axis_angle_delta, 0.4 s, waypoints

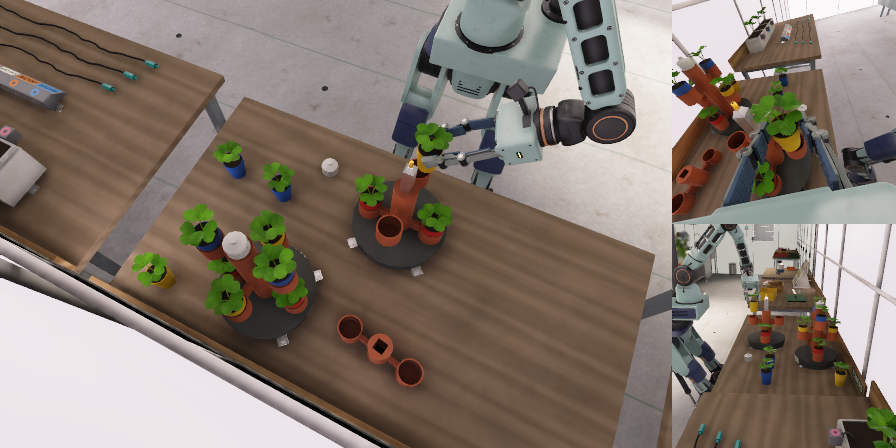R 386 -7 252, 18 -83 -53, -98 -21 0, 48. Base. Camera 879 36 949, -36 -20 -91, -40 91 -5

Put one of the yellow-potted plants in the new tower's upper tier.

position: -0.1 -1.2 -0.8; rotation: -0.67 -0.14 -0.73 2.1; gripper: 4.7
base: 0.0 0.0 0.0
